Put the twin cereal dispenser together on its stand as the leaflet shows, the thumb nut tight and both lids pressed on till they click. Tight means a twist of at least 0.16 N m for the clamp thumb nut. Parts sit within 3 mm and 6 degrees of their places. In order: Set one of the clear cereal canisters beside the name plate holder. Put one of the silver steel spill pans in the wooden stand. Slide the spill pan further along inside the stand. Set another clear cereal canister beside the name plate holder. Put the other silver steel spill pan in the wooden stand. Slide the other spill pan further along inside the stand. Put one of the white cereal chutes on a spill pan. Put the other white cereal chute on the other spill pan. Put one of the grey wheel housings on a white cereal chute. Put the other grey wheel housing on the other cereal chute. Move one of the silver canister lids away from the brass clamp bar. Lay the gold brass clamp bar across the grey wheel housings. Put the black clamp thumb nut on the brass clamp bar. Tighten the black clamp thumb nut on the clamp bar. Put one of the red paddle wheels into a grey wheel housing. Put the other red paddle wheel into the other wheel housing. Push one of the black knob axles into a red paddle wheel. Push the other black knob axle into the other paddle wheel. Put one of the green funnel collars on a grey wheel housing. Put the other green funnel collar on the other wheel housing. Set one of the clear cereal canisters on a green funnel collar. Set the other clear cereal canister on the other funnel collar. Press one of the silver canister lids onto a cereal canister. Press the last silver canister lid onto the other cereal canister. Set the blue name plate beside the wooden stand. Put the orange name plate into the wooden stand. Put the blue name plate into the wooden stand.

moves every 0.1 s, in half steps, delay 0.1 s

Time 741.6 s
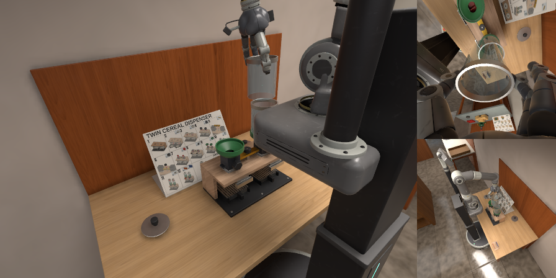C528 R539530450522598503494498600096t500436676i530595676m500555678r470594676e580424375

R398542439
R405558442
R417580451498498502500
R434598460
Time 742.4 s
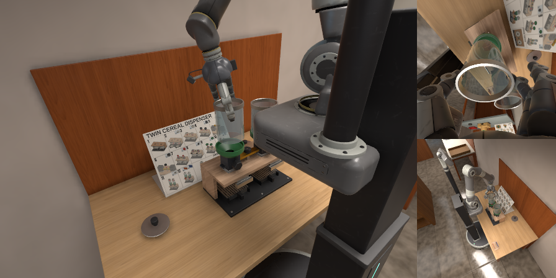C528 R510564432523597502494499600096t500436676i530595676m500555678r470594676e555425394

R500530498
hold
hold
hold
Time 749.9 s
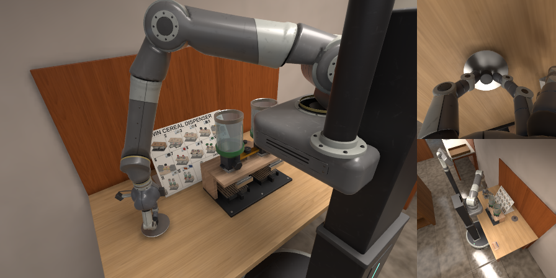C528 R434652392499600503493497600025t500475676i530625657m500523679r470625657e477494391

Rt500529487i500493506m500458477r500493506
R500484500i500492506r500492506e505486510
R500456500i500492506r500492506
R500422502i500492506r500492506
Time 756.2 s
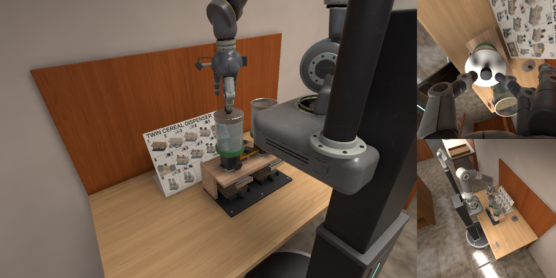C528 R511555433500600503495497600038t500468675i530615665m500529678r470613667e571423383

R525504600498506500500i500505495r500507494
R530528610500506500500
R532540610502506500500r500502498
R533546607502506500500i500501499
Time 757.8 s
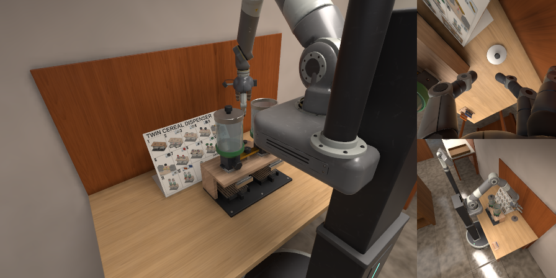C528 R536599517501600502513498599039t500467676i530625657m500530678r470625657e544456451

R510610547504506502500
R507614536502506502500
R504616522502506502500
R501610510504506502500
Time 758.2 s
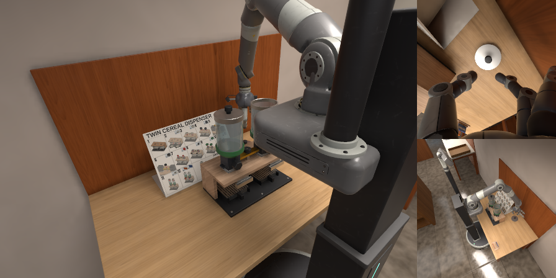C528 R539623528501600502519498598039t500467676i530625657m500530678r470625657e544476466

R498584502
R496556500
R496528498
hold
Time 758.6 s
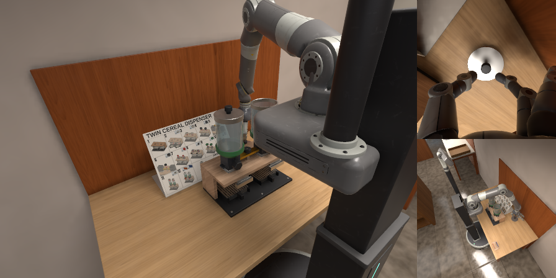C528 R539642530501600503521497598039t500467676i530625657m500530678r470625657e543492472

hold
R500500500
hold
hold
R498518500
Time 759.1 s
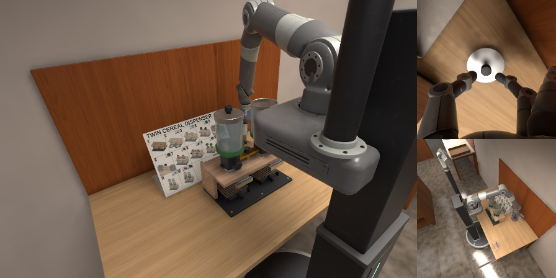C528 R539643530500600504521496598039t500467676i530625657m500530678r470625657e543492472

R498536500
R498542500500500498500
R500534502
R500520498500500500500
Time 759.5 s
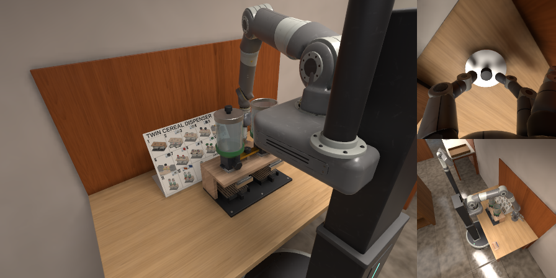C528 R539650530501600503521497598039t500467676i530625657m500530678r470625657e542498474

hold
hold
hold
Rt500505500m500497501
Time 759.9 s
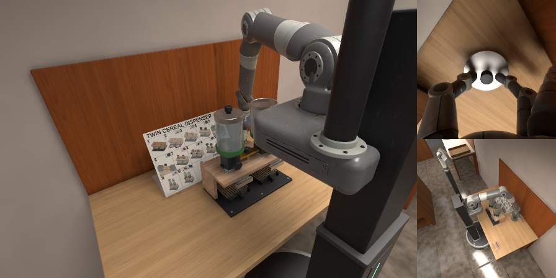C528 R539652530501600503521497598039t500467676i530625657m500530678r470625657e542500474

Rt500506500m500496501
Rm500496500
Rt500506500m500494500
Rt500505500m500494500
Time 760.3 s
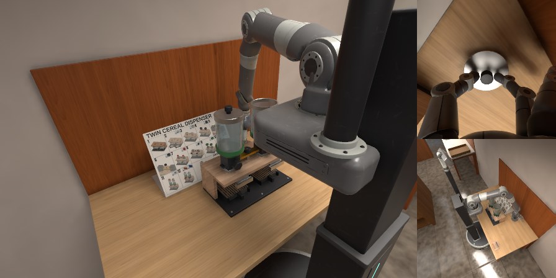C528 R539652530501600503521497598030t500473676i530625657m500526678r470625657e542500474

Rt500505500m500495500
Rt500501499m500498499
Rt500511496i500498502m500483493r500497503
Rt500522491i500494505m500467485r500493506
Rt500529486i500491508m500458477r500493506
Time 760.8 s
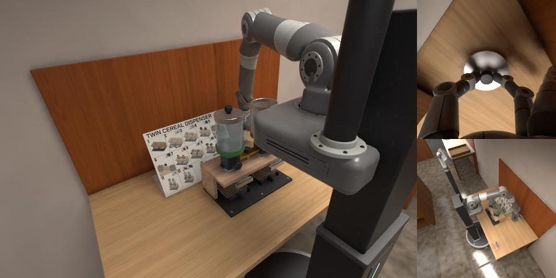C528 R539652530501600503521497598023t500476676i530624658m500522678r470623658e542500474

R500494500i500492507m500459478r500492506
R500472500t500528487i500492506m500458478r500492506
R502444500i500492506r500492506
R502410496r500492505
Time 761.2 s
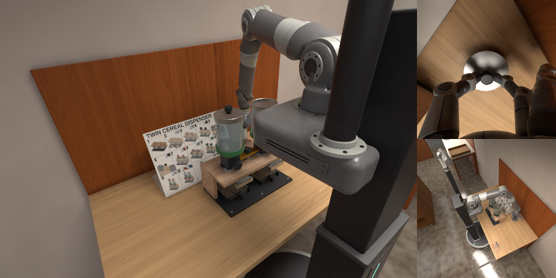C528 R539648530501600503521496598021t500478675i530612668m500522677r470613666e543498474

R501386494i500498501r500492505
R501374490r500492505
R503374484r500492505
R502374478i500497502r500493504
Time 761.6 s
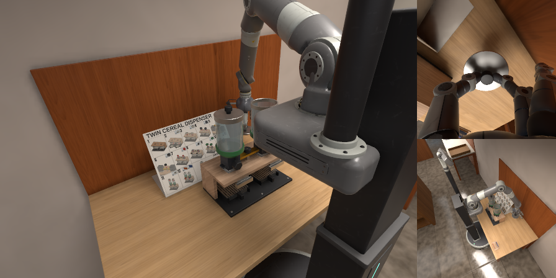C528 R539623528501600504521496598021t500478675i530607670m500522677r470604672e543478467

R504376472i500495503r500496502
R505378465
R506380457i500498501r500498501
R505382447i500498501
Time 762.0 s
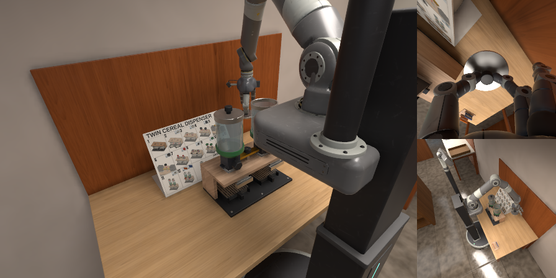C528 R540596521500600504521496598021t500478675i530603673m500522677r470599675e545457453

R507386441
R508392433
R510396427i500498501r500499500
R511402419496498498500
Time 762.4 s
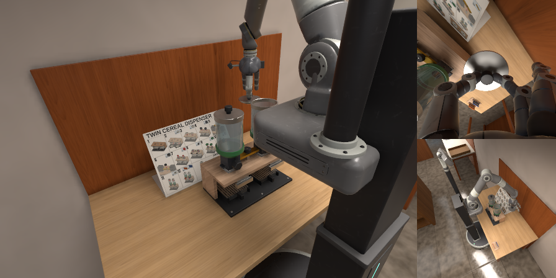C528 R542574510500600505521495598021t500478675i530602673m500522677r470597676e550439433

R512408411
R512420403i500498501r500498500
R513434394
R516454384
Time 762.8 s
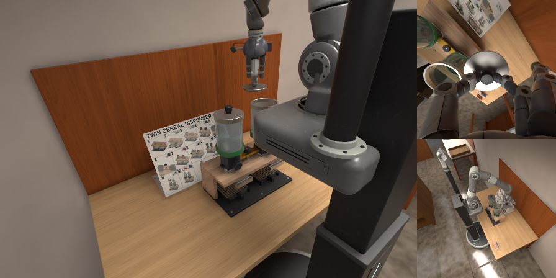C528 R544552488501600504520496598021t500478675i530600674m500522677r470595676e559427409

R517474378
R516502384
R513528400
R507544441
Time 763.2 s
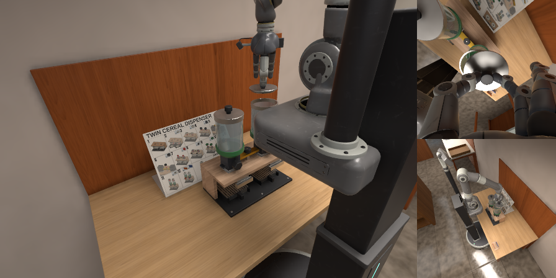C528 R548549462501600504520496598021t500478675i530599675m500522677r470594676e573423385

R500544482
R498528500
R500510502
hold
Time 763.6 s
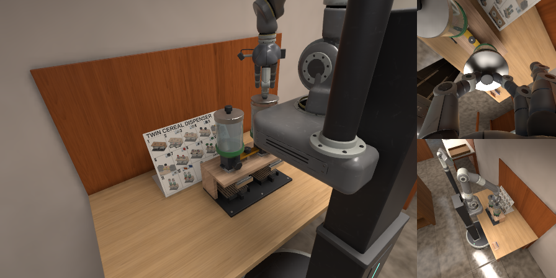C528 R548557458501600503520497598021t500478675i530599675m500522677r470594676e573423384

hold
hold
hold
hold
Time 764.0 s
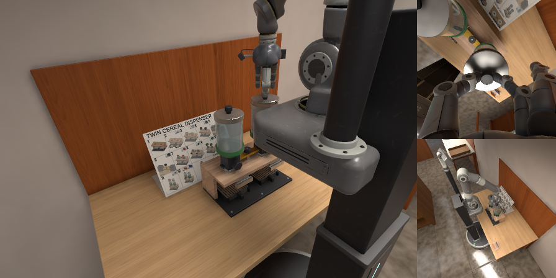C528 R549557457501600503520497598021t500478675i530599675m500522677r470594676e573423385

R498500500504500500500
R494504503506500501500
R496508500
R498512498
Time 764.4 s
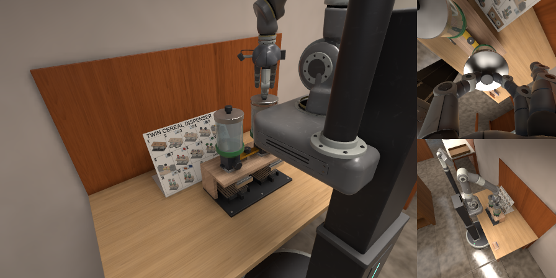C528 R548558458501600506520494598021t500478675i530599675m500522677r470594676e573423384

R500514500
R500512500
R500510500
R500510500
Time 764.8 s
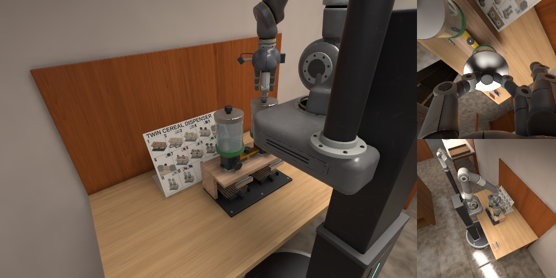C528 R548560458501600505520495598021t500478675i530599675m500522677r470594676e572423386

R500514500
R500518500
hold
hold
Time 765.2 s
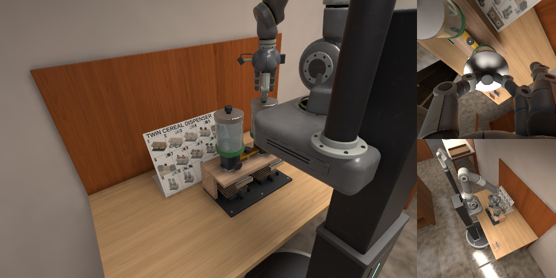C528 R548561458500600506520494598020t500479674i530599675m500522677r470594676e571423387

R500510500
R500506500
R500502500
R500500500
R500498500
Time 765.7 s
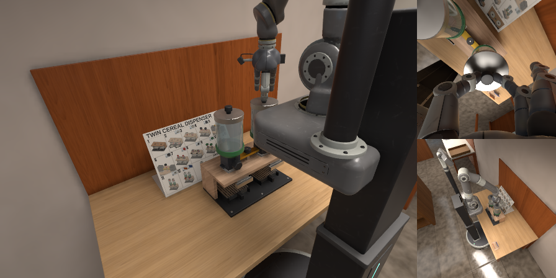C528 R548560458501600506520494598021t500478675i530599675m500522677r470594676e571423386

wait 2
R500498500
R500496500
R502494500
R504496498
R504500498
R502502498
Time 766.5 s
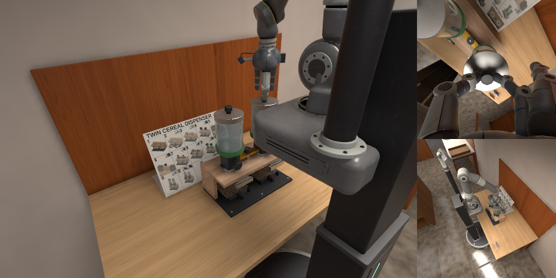C528 R548560458501600506520494598021t500478675i530599675m500522678r470594676e572423386

R500502500
hold
hold
R500502500t500521492m500467485
Rt500507497m500488496
